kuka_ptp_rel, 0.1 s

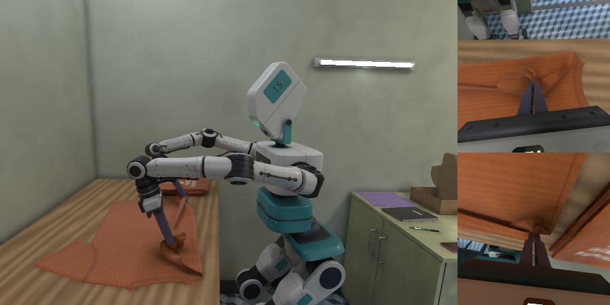R joints 107 19 -119 54 -48 110 30, 471 -200 48, -53 0 -85, 0 -100 0, 6. L joints 108 23 -119 47 -56 105 20, 534 263 55, -33 0 -94, -1 100 0, 4. Torso joints 202. Base. Camera 525 1155 518, -19 -96 -19, -98 19 3

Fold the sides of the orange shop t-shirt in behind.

R: PTP_REL {A1 0.24, A2 -0.13, A3 -1.15, A4 0.21, A5 0.99, A6 -0.09, A7 -0.19}
R: GRIP(6.6)
L: PTP_REL {A1 -0.50, A2 -0.54, A3 -0.07, A4 -1.14, A5 0.23, A6 0.92, A7 -0.44}
L: GRIP(2.9)
